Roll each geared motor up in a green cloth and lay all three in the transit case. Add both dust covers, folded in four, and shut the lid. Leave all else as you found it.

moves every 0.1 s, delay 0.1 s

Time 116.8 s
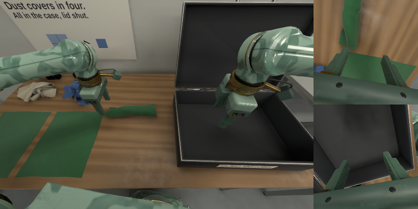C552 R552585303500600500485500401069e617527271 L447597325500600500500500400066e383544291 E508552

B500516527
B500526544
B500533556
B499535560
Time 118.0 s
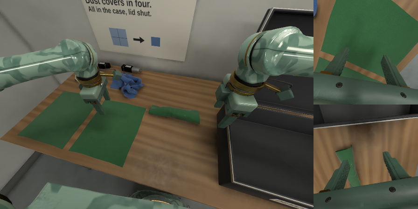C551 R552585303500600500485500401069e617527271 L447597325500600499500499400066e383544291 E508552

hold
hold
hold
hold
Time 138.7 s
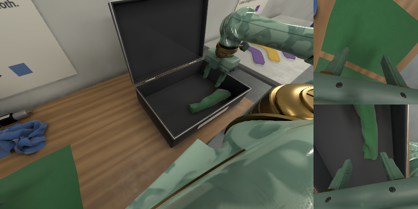C552 R559587350500600501555500416058e616536306 L394597254501600500575499434066e377545183 E460552

R462497480499499500500
R462498479
R463497480
R463497480500499501500
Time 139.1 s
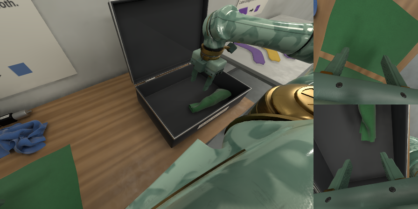C552 R543586342501600500555499417058e610536316 L394597253501600500575499434066e377544183 E460552

R463497479
R463497480
R463498480499499500500
R474498486
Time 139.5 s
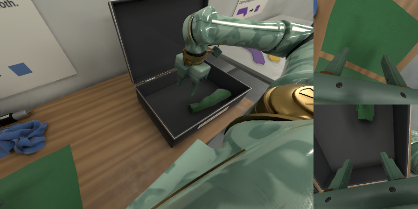C552 R527585333501600500556500417058e598537328 L394597253501600500575499434066e377544183 E460552

R489499493
R499499498500500501500
hold
hold
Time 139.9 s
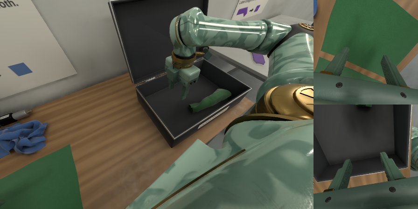C552 R520584330501600500556499417058e592538333 L394597253501600500575499434066e377544183 E460552

hold
hold
R501500501
hold
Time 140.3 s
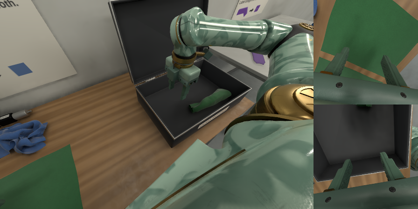C552 R520584330500600500557499418058e592538333 L394597253501600500575499434066e377544183 E460552

R500500500
hold
hold
B500501499
B500506496
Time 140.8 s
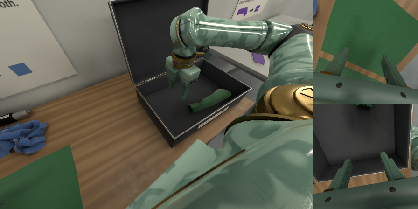C552 R520584330500600500557499417058e592538332 L394597253501600500575499434066e377544183 E460552

B501514492
B502523486
B503531481
B503539476
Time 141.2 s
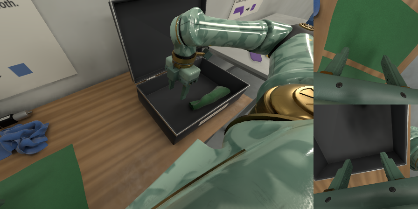C552 R520584330500600499557499418058e592538334 L394597253501600500575499434066e379544183 E460552

B504546471
B505552468
B505557465
B506560463
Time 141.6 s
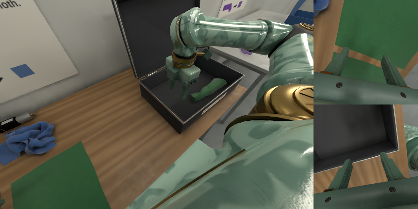C552 R520584330500600500557499418058e593538335 L394597253501600500575499434066e380544183 E460552

B506562462
B506563461
B506562461
B506561462
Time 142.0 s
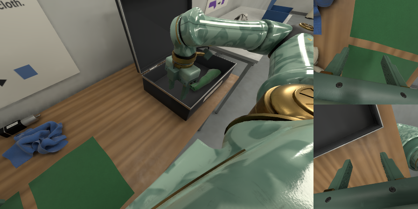C551 R520584330500600500557500418058e593538336 L394597253501600500575499434066e380544183 E460552

B506558464
B505554467
B504548471
B503541475
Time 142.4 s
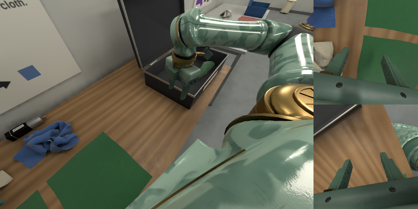C551 R520584330500600500557499417058e593538335 L395597253501600500575499434066e380544183 E460552

B503533479
B502525484
B501516490
hold
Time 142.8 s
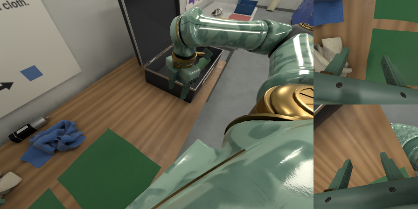C551 R520584330500600500557499417058e593538333 L395597253501600500575499434066e378544183 E460552

hold
hold
hold
hold
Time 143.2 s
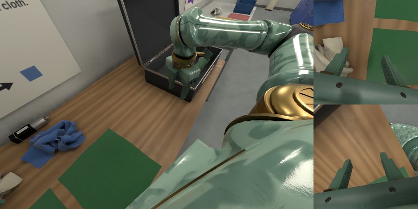C552 R520584330500600500557499418058e592538332 L394597253501600500575499434066e377544183 E460552

E506499
E526496
E557490
E591484
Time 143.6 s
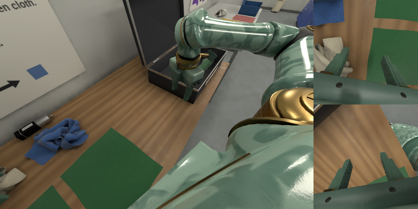C551 R526585328500600500552499415058e597538327 L396597259501600500571499430066e375545190 E463551

E620478
E638475
E645473
E638475
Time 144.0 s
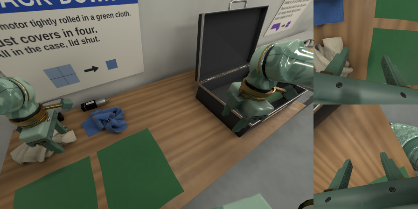C546 R570586303500600499504499400058e632540267 L423599305500600500529499404066e371546254 E492546

E618478
E588484
E552491
hold
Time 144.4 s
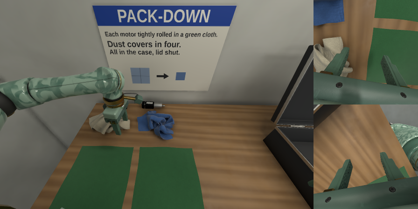C541 R596588260500600499457499410058e634542200 L467601331500600499480499402066e398548311 E520541

hold
hold
hold
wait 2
L512501514505498499497
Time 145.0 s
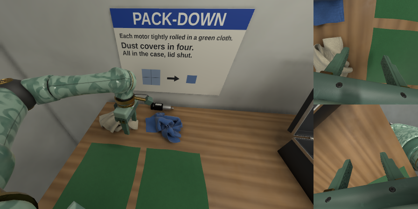C540 R598589255500600500452499412058e632542192 L473601333500600499475499403066e402549316 E523540

L525502529510497498494
L531503535512497498500
L531503536512496498500
L530502536512496498500
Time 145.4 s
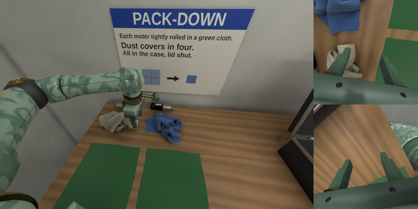C540 R598589255500600499452499412058e632542192 L481602343502599510479511403060e409550320 E523540

L530502535513496497495
L531502536513497497500
L530503536512497498500
L527510537511498498500
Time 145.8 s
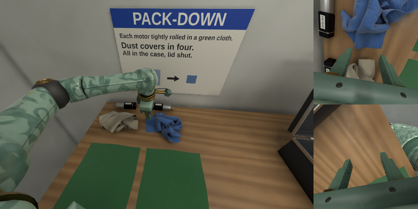C540 R598588255500600500452500412058e632542192 L494603358504596527485527405055e422553324 E523540

L524517538509499498495
L523521539508500498500
L522522539508500499500
L522522539509500499500
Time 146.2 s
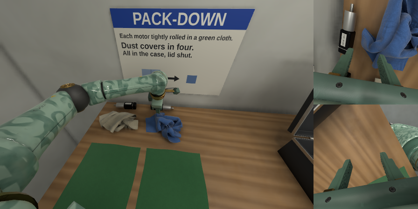C540 R598588255500600500452500412058e632542192 L505609374505592538487539409050e435559326 E523540

L521520535508501498500
L513512522
L504503507503500499497
L500499501
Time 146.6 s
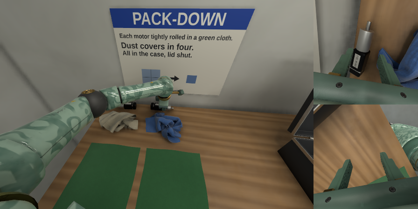C540 R598589255500600499452499412058e632542192 L513617388507589546487546412050e447564325 E523540

hold
hold
hold
hold
L500500500
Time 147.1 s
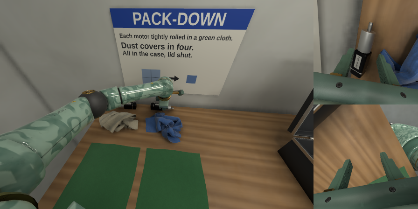C540 R598589255500600499452499412058e632542192 L513617388507588548488548413047e447564325 E523540

L500502501
L500504502
L500505503500501500500
L501505503
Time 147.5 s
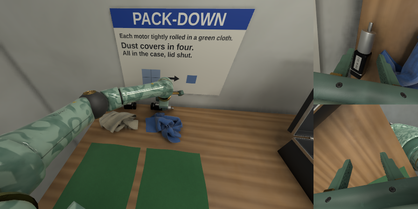C540 R598589255500600499452499412058e632542192 L513618389507588548488548413047e447564325 E523540

L500504502
L500504502
L500504502500501500500
L500505502
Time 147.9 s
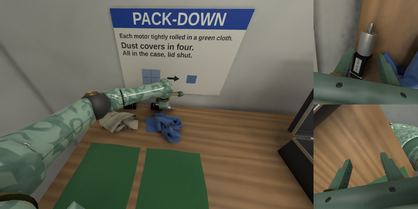C540 R598589255500600500452499412058e632542192 L513621390507588547487548413047e449565325 E523540

L500505502
L501504503
L500504503
L500504502
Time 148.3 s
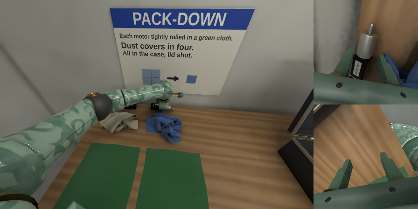C540 R598589255500600500452499412058e632542192 L514623391508588547486548413047e450566324 E523540

L500504502
L500504502
L500505502
L500505503
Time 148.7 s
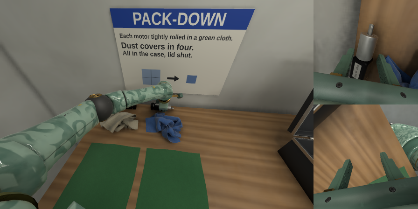C540 R598589255500600500452499412058e632542192 L513625393508588547486548413047e451567324 E523540

L501504503
L500504502
L500504502
L500503502
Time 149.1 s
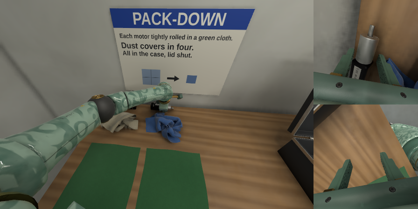C540 R598589255500600500452499412058e632542192 L514627394508588547486548413047e453567324 E523540

hold
hold
hold
L499501500501501501495
L499502500501501501491
